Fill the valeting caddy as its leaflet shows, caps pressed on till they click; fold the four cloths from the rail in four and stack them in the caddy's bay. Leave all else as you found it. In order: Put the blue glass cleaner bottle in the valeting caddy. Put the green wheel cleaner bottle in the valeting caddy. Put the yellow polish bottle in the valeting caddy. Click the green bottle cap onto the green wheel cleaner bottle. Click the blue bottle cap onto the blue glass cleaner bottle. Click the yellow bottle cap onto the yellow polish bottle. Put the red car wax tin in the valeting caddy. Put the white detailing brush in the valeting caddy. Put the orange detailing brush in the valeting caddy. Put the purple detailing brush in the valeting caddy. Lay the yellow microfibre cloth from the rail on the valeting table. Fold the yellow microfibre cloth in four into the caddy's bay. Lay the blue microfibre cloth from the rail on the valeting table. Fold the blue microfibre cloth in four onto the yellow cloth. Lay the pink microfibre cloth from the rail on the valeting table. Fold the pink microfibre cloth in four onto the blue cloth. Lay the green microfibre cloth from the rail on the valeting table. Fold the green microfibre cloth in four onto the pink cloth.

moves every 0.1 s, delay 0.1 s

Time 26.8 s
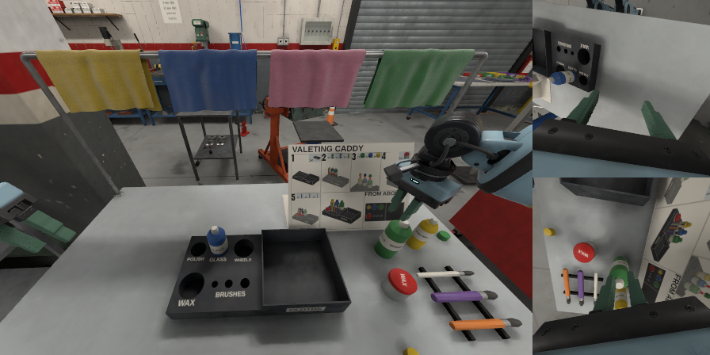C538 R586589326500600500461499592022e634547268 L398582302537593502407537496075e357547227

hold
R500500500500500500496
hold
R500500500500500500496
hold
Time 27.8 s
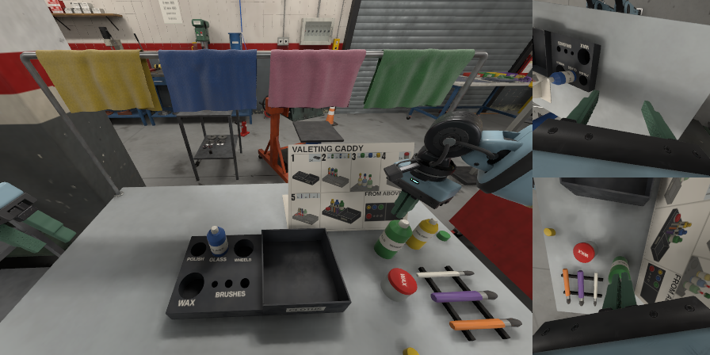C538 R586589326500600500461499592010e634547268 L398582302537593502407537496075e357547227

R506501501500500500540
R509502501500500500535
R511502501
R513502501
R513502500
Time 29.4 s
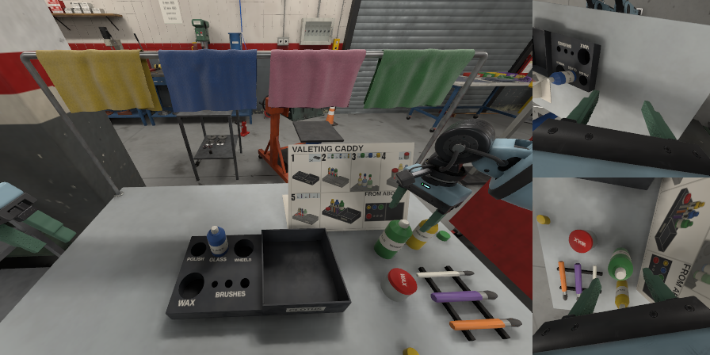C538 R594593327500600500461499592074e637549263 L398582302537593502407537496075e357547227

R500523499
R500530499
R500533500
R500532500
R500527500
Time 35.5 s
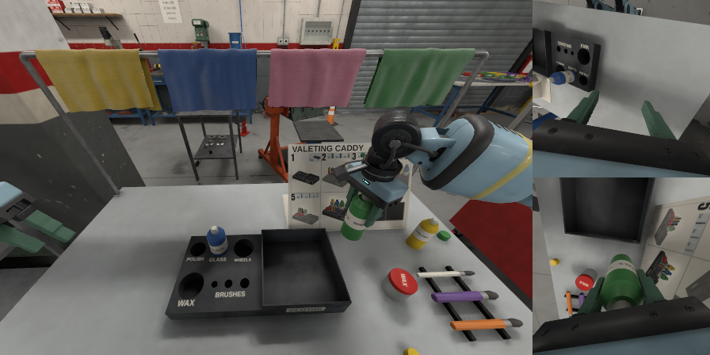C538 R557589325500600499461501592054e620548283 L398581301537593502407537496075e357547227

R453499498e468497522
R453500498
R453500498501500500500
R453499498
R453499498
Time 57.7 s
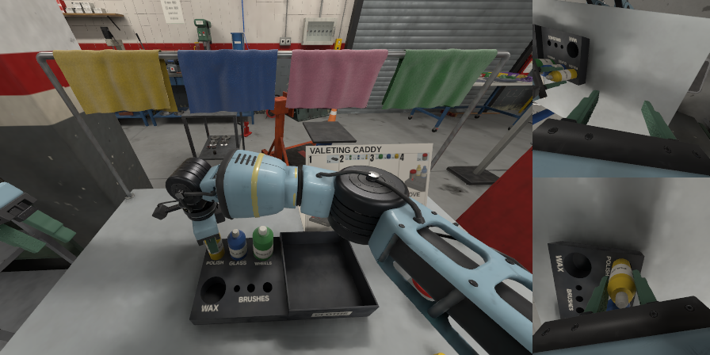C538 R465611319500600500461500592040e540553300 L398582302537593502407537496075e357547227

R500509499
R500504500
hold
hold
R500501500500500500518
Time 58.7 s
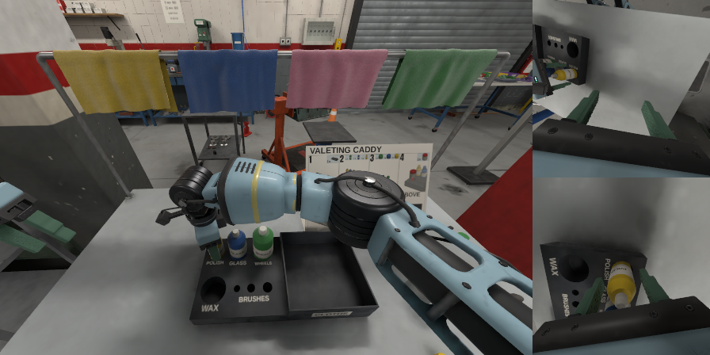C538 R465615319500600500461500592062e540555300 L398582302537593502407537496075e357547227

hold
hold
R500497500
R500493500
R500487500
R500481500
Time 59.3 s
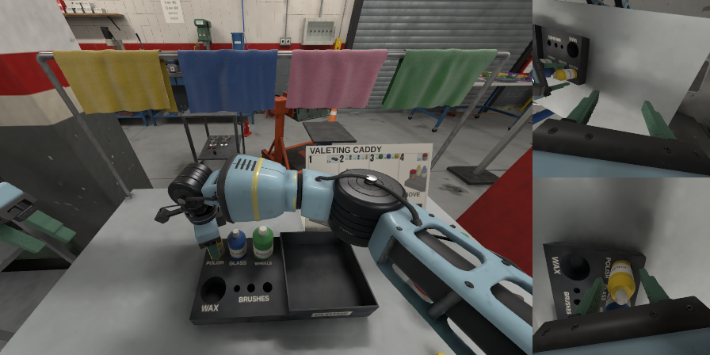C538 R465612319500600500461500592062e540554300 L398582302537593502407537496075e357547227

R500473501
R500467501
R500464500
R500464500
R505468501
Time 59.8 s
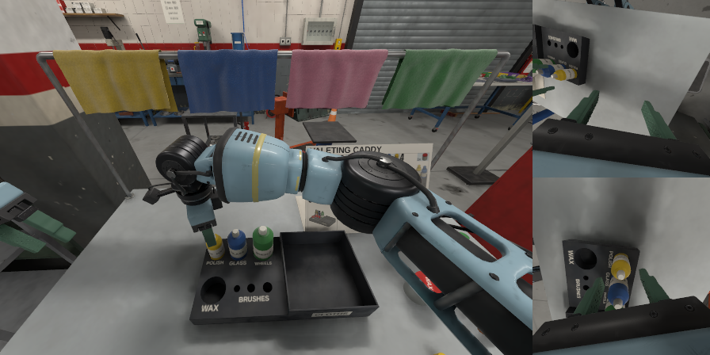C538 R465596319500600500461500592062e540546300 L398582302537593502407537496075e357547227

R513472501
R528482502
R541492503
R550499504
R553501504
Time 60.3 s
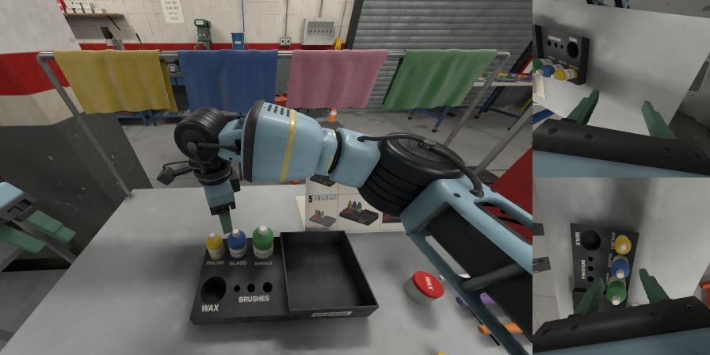C538 R479586320500600500461500592062e551540303 L398582302537593502407538496075e357547227

R553501504
R553500504
R553500504
R554500504e550500491
R554501504e548500488
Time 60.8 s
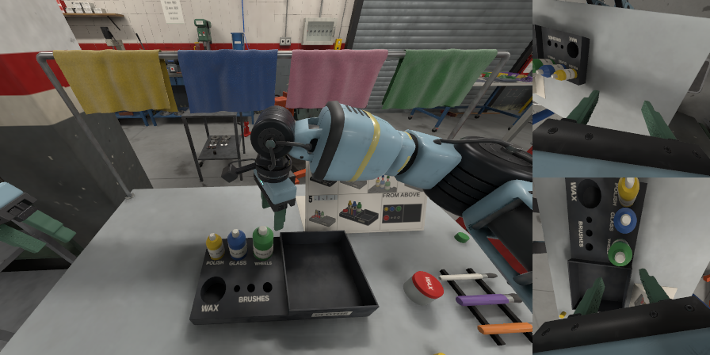C538 R508586322500600501461499592062e579542303 L398582302537593502407538496075e357547227

R554501504e547501485
R554503505
R553505505499500500500
R553506505
R553506505
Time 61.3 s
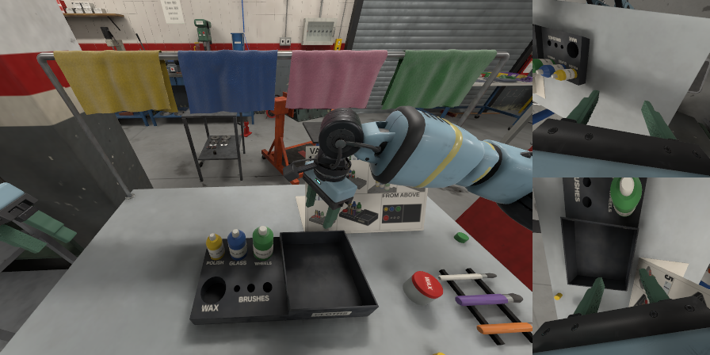C538 R537588325499600500461500592062e604543294 L398582302537593502407538496075e357547227

R553506505
R552506504
R553506505
R553506505500500500497e527500473
R553507505
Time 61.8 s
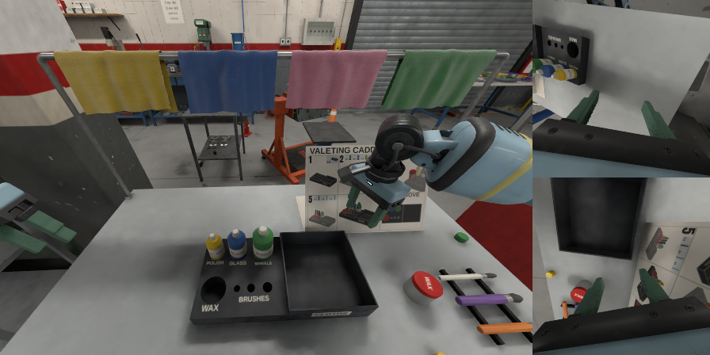C538 R565591327500600500461500592062e623547281 L398582302537593502407538496075e357547227

R553506505
R553507505
R553506505
R553506505500500499500
R553506505
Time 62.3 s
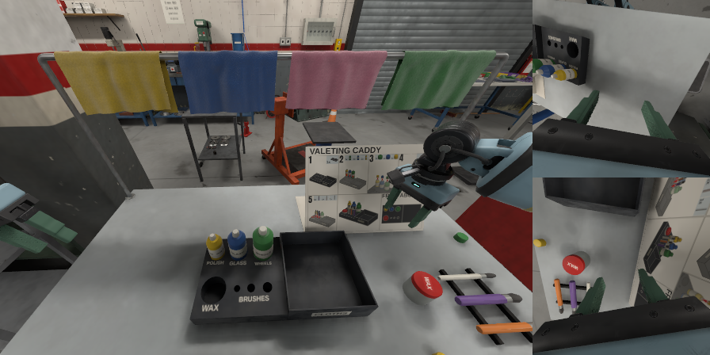C538 R594595330499600500461500592059e635548267 L398582302537593502407537496075e357547227

R553506505
R553506505
R553506505
R553507505
R553506505
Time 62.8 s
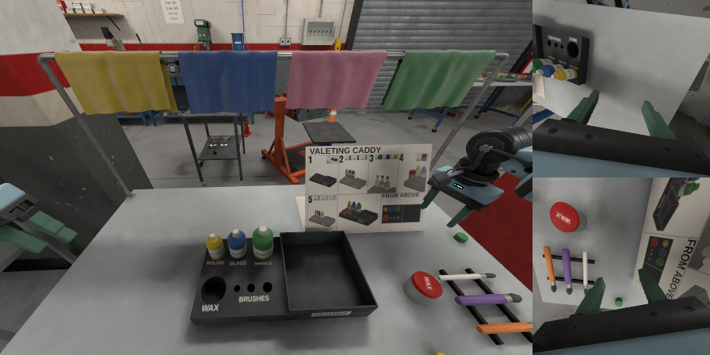C538 R623598333500600500461500592059e640549258 L398582302537593502407537496075e357547227

R553506505500500500497e501496499
R553506505e499497503
R552505505
R547507505
R540511505
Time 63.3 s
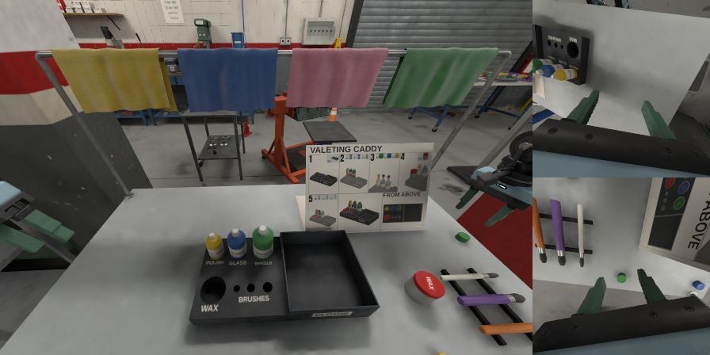C538 R651600335499600500461500592056e640548258 L398581301537593502407537496075e357547227

R528520504
R515527503
R506527502
R503522502
R501515502
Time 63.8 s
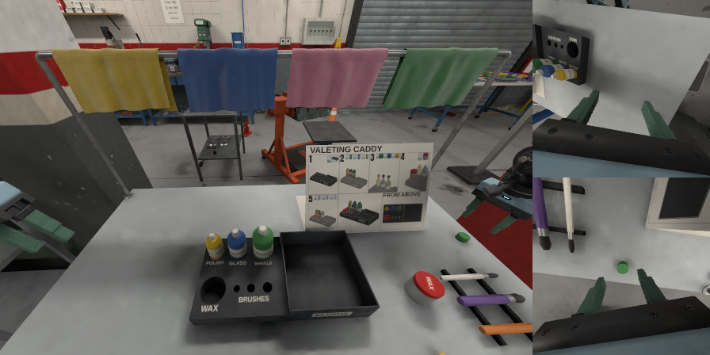C538 R662612336500600500461500592056e636552264 L398581301537593502407537496075e357547227

R500509501
hold
hold
hold
R500503500
R500506500
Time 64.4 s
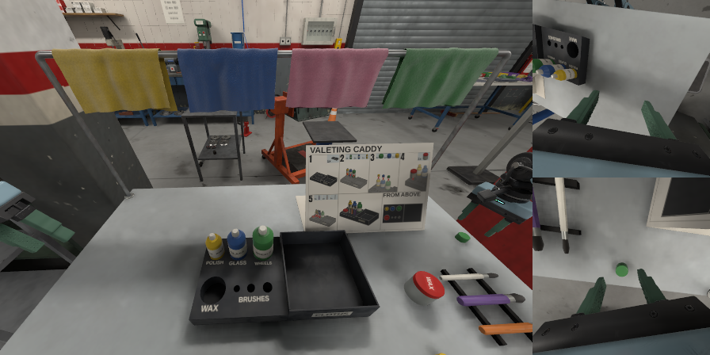C538 R662615337500600500461500592056e636553265 L398581301537593502407537496075e357547227

R501510500
R502514501500500500497
R502518501
R502520501
R502519501
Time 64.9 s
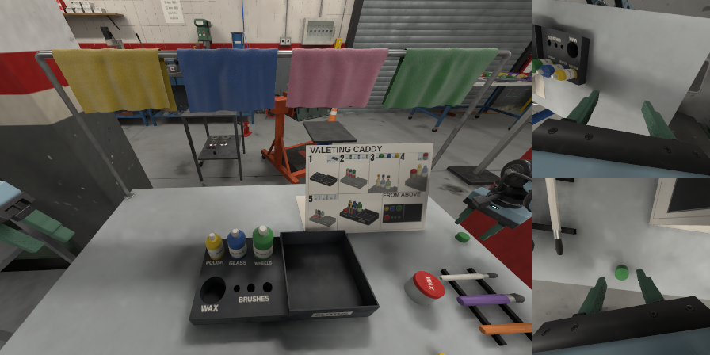C538 R663621337500600500461500592053e635556266 L398581301537593502407537496075e357547227

R503517500
R502512500
R501507501
hold
hold
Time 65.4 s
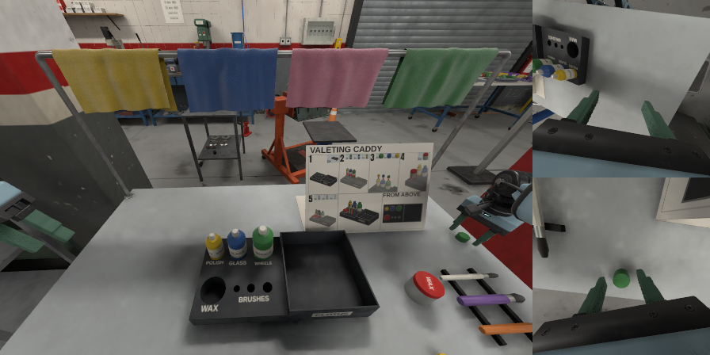C538 R664629337500600500461500592053e632559269 L398581301537593502407537496075e357547227

hold
R500501500500500499497
R500502500500500500494
R501503500500500500500
R502504500500500500496
R501505500
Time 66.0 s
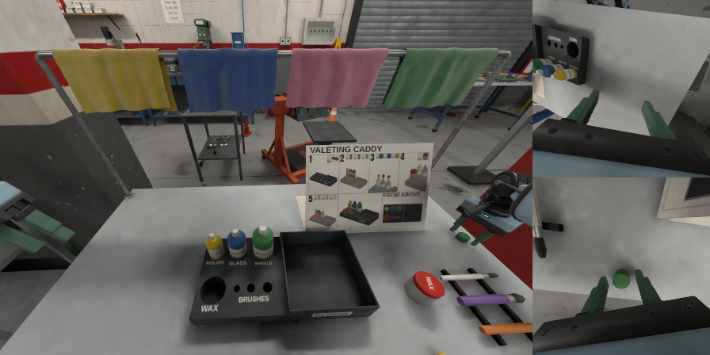C538 R664630337500600500461500592047e632560269 L398581301537593502407537496075e357547227

R501505500
R501504501
hold
hold
hold
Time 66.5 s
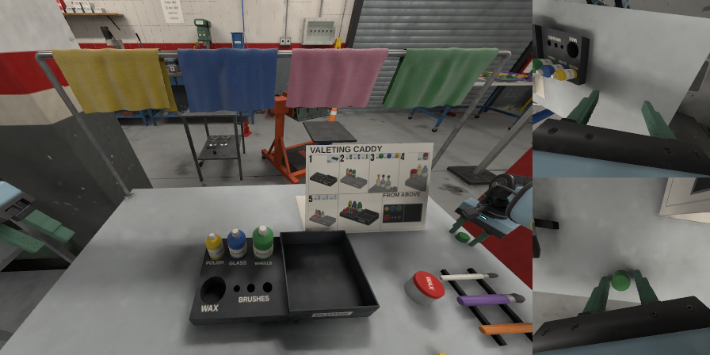C538 R665632338500600500461500592043e631561270 L398581301537593502407537496075e357547227

R501501499500500500495
hold
R501501500
hold
hold
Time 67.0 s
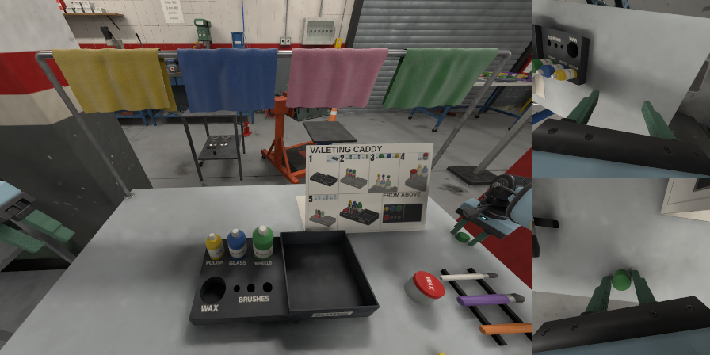C538 R665632338500600500461500592038e631561270 L398581301537593502407537496075e357547227

hold
hold
hold
R500500500500500500462
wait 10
R500497500
R500493500
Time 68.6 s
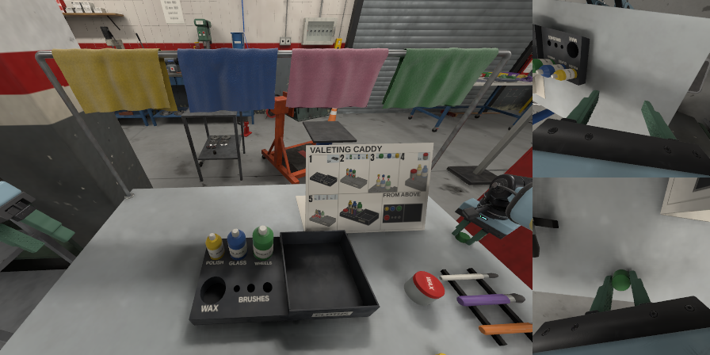C538 R665633338500600500461500592029e631561270 L398581301537593502407537496075e357547227

R500487500
R500481500
R498473500
R495468499
R486469498
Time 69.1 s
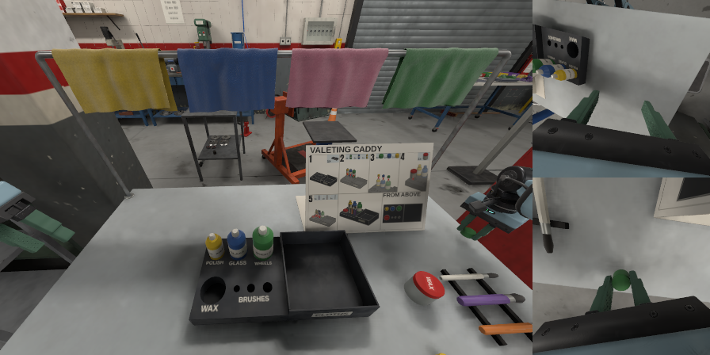C538 R665624338500600500461500592029e633557268 L398581301537593502407537496075e357547227

R477473496
R466476495
R457476493
R453477493e507489487
R452477493
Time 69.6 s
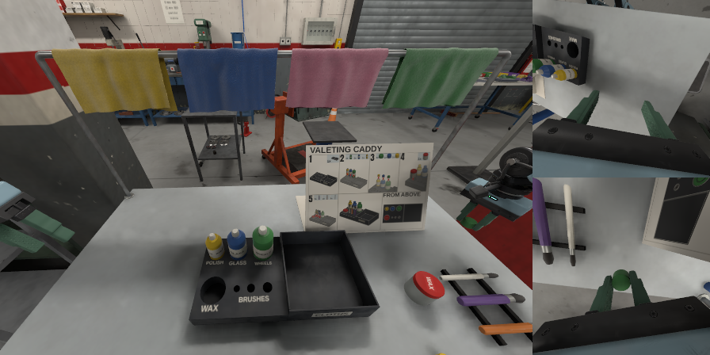C538 R651609335501600500461500592029e639551259 L398581301537593502407537496075e357547227

R452478493
R451480492
R451481494
R450484494
R448489494
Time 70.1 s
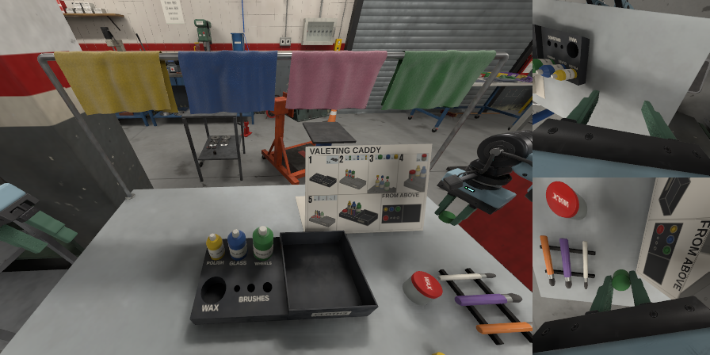C538 R625599332501600500461500592029e641549256 L398582302537593502407537496075e357547227

R447492495
R446494495e492496516
R447495495
R447494495
R446494496
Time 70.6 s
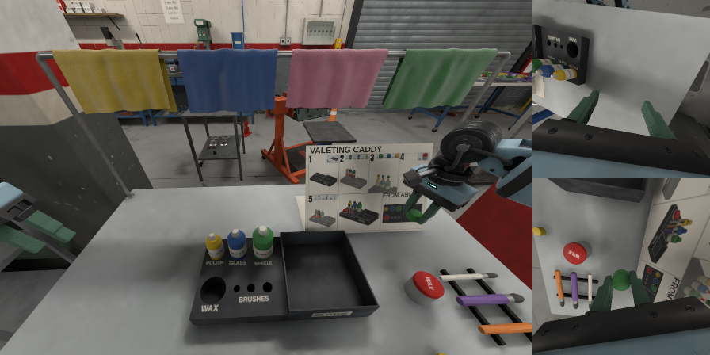C538 R597593328501600500461500592029e637547263 L398581301537593502407537496075e357547227

R447496495
R447496495
R447495495e477495527
R446495495
R446495495
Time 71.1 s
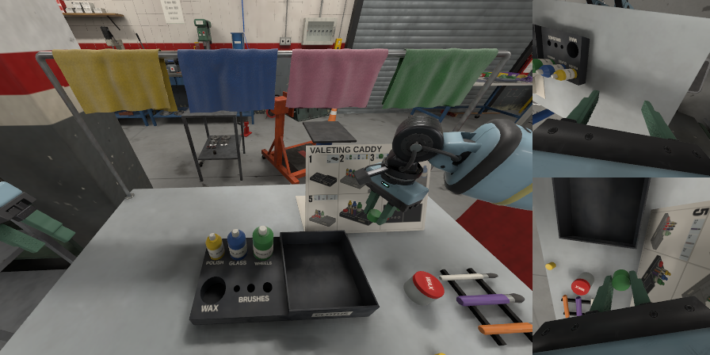C538 R568591326500600500461500592029e627546277 L398581301537593502407537496075e357547227

R446496495
R446495495
R447495496
R449496496e462493522
R450496496
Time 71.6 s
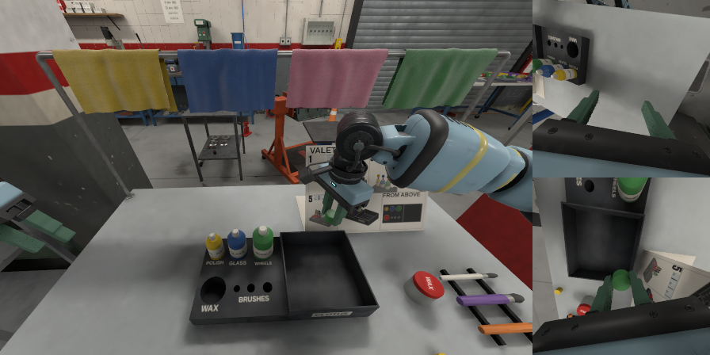C538 R539588323500600499461501592029e608544292 L398581301537593502407537496075e357547227

R451497496
R451500496
R452500498
R454500498501500500500
R462502498
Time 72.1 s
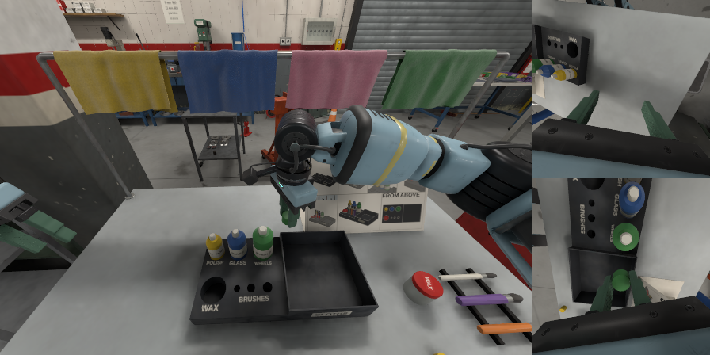C538 R512588321500600499461501592029e586543302 L398582302537593502407537496075e357547227

R470504498
R483508499
R494510500
R499508500
R500504500
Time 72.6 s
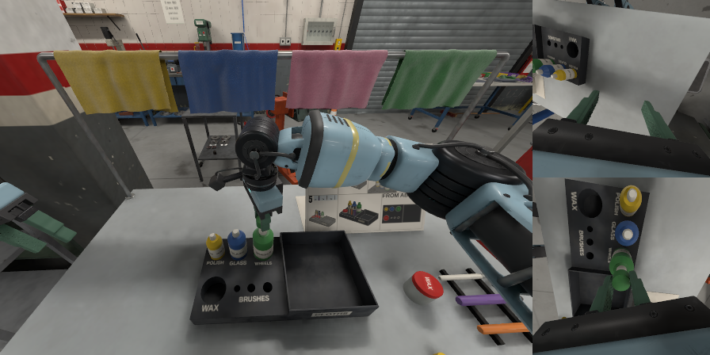C538 R499591320500600500461500592029e574544304 L398582302537593502407537496075e357547227

hold
hold
hold
R501501501
R502503501
R502504500
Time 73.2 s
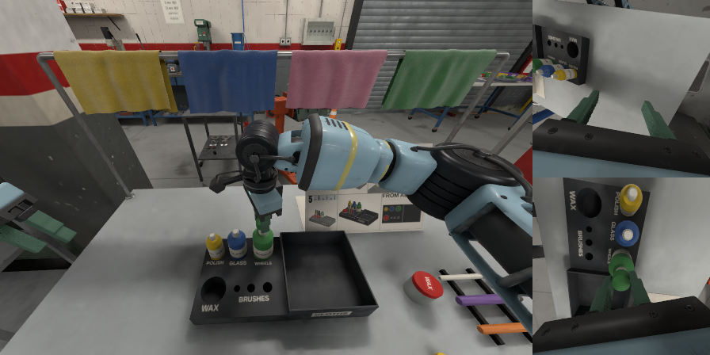C538 R499592320500600500461500592029e574544304 L398582302537593502407537496075e357547227

R501505500
R500506500
R500506500
R500505500
R500503500
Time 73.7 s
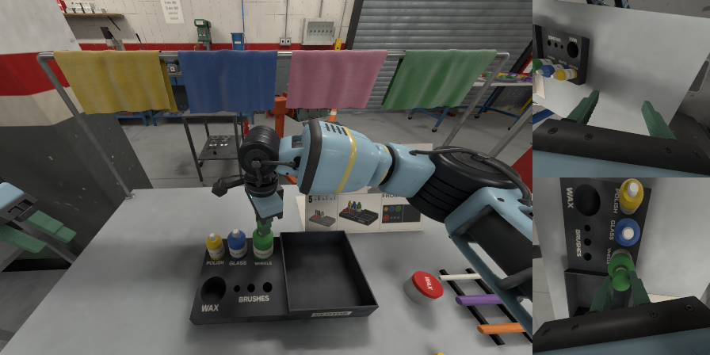C538 R499594321500600500461500592029e574546304 L398582302537593502407537496075e357547227

R500502500
hold
R500500500
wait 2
R500501500
R500503500
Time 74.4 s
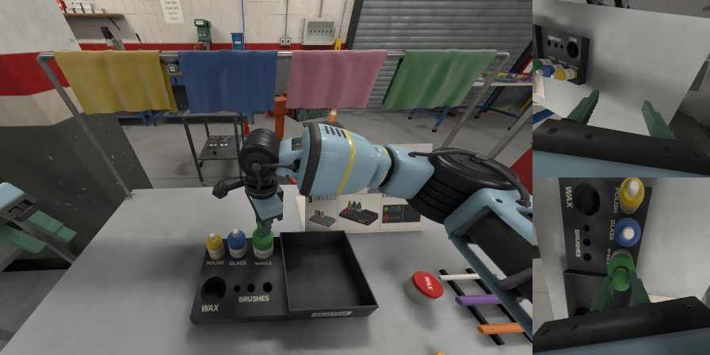C538 R499595321500600500461500592029e574547304 L398582302537593502407537496075e357547227

R500504500
R500504500
R500503500
R500503500
R500502500
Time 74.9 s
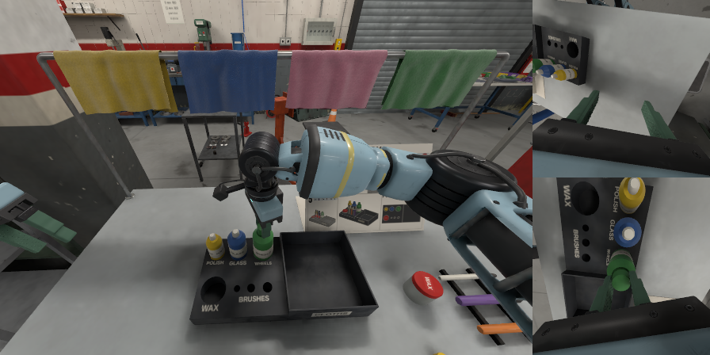C538 R499597321500600500461500592029e574547304 L398582302537593502407537496075e357547227

hold
hold
R500502500
R500503500
R500503500
R500504500
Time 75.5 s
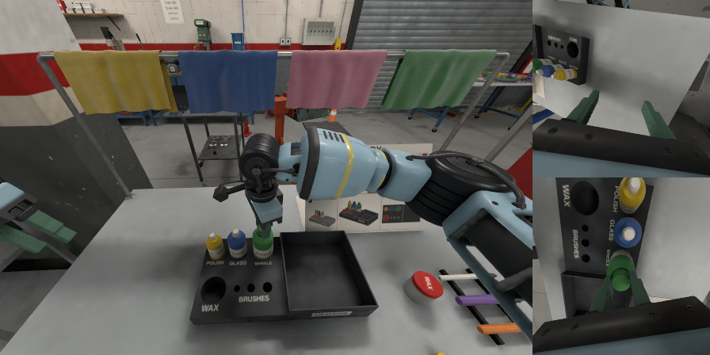C538 R499598321500600500461500592029e574548304 L398582302537593502407537496075e357547227

R500506500
R501507500
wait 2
R501508500
R500510500
R501511500
R501511500
R501513500
R501514500
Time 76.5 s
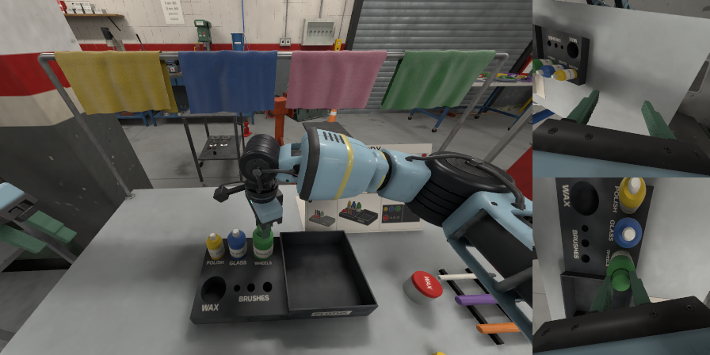C538 R499598321500600500461499592029e574548304 L398582302537593502407537496075e357547227

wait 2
R501512500
R501510500
R501507500
R501504500
R501500500
R501497500
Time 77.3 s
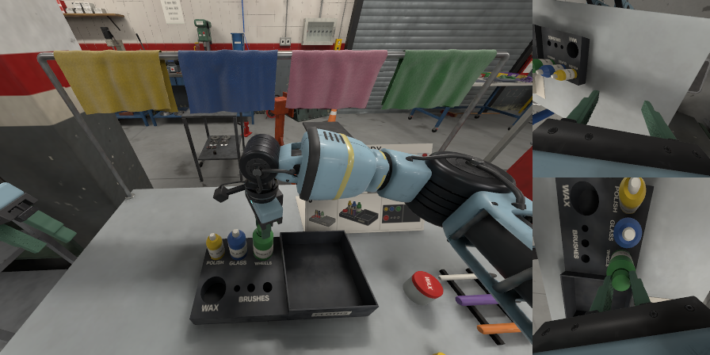C538 R499598321500600500461500592029e575548304 L398582302537593502407537496075e357547227

R501495500
R500494500
hold
hold
hold
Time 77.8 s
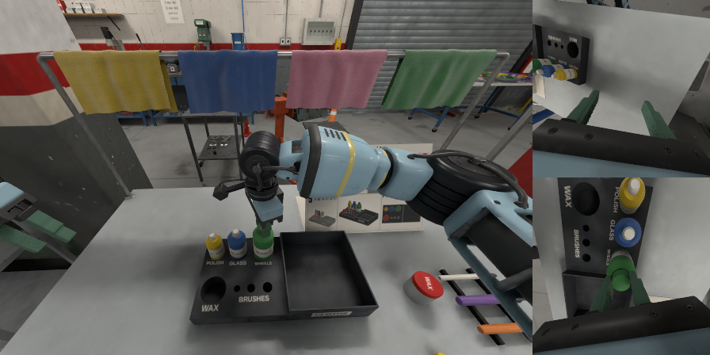C538 R499597320500600500461500592029e575547304 L398582302537593502407537496075e357547227

R500501500
R500502500
R500504500
R500504500
hold
hold
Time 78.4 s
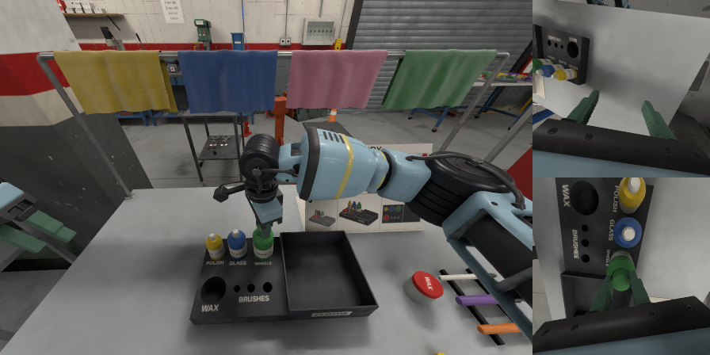C538 R499598321500600500461500592029e574548304 L398582302537593502407537496075e357547227

R500501500500500500515
hold
R501500500
hold
R500500500500500500504
R500500500
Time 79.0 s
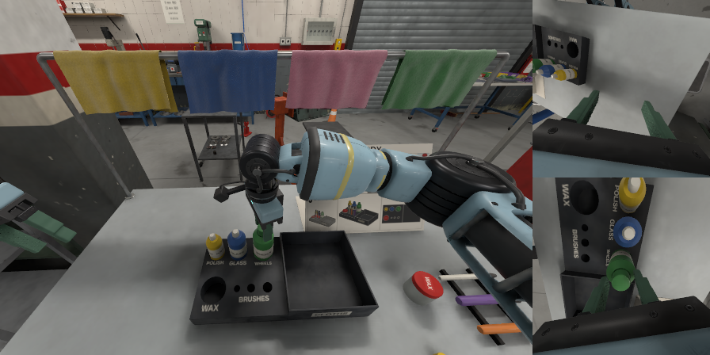C538 R499598321500600500461500592044e575548304 L398582302537593502407537496075e357547227

hold
hold
R500497500
R500493500
R499487500
R500481500500500500503e499487500
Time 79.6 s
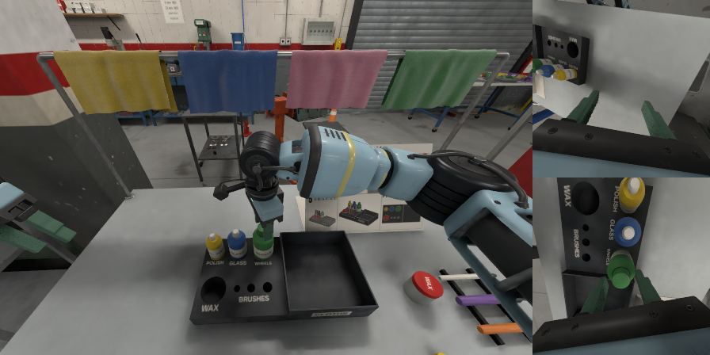C538 R499596321500600500461500592048e575547304 L398582302537593502407537496075e357547227

R501476500e501483499
R504476500500499500500
R512483501503495499500
R521492501505491497500
R529497502507489496500
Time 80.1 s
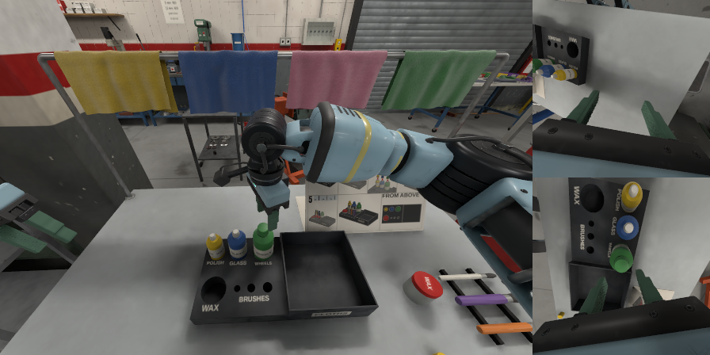C538 R503586321501600503456498590051e576541303 L398582302537593502407537496075e357547227

R533501501508487495500
R534502501509486495500
R534501502509486496500
R533501502509487496500
R533501501508487495500
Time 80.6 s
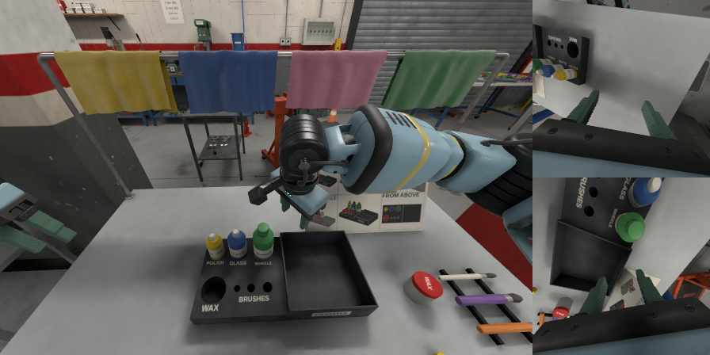C538 R520586322506598520436489576051e591539300 L398582302537593502407538496075e357547227

R533501501508487495500
R534501502508486495500
R533501502509486496500
R533501501509487496500
R533501501508487495500
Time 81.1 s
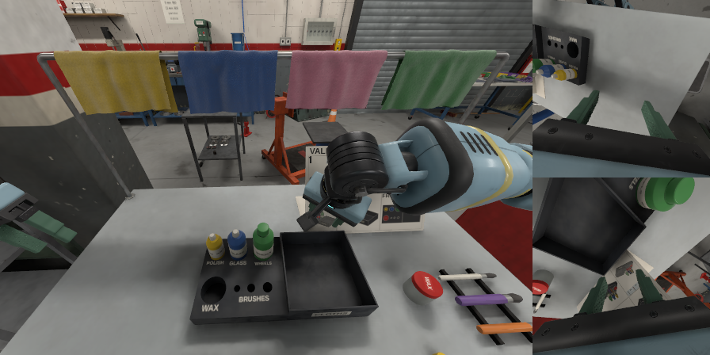C538 R538586323507592538418484554051e609539291 L398582302537593502407538496075e357547227

R532501501508487495500
R532501501508486496500
R532501501509486496500e534502466
R533501501509487496500
R532500501509487495500
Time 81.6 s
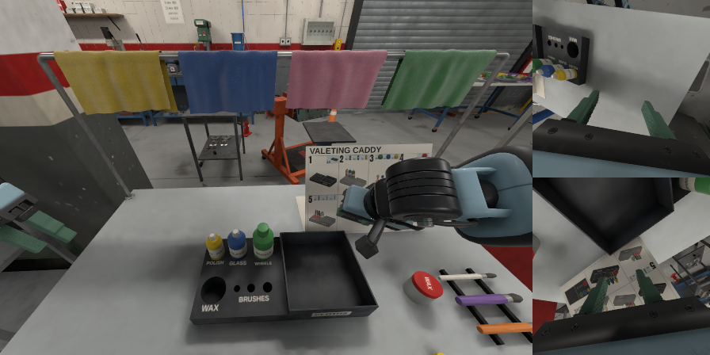C538 R556587323503584554406485529051e627541276 L398582302537593502407538496075e357547227

R531501501508487495500
R532501501508487496500
R532501501509486496500
R531500501509486496500
R531500500509487496500
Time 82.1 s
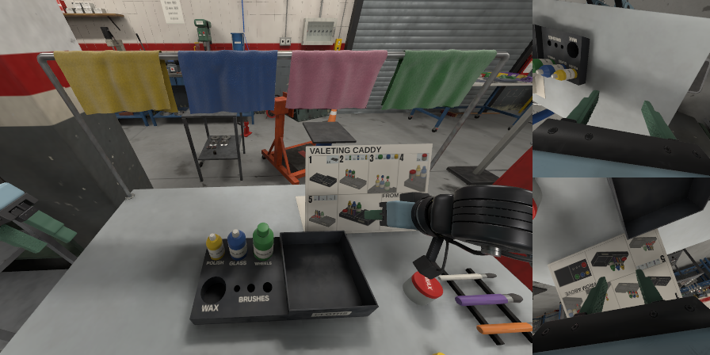C538 R573587324494575566401490503051e642546252 L398582302537593502407538496075e357547227

R531500500509487496500
R528500500508488496500
R525501501506490496500
R517501501505492497500
R510500500503495499500
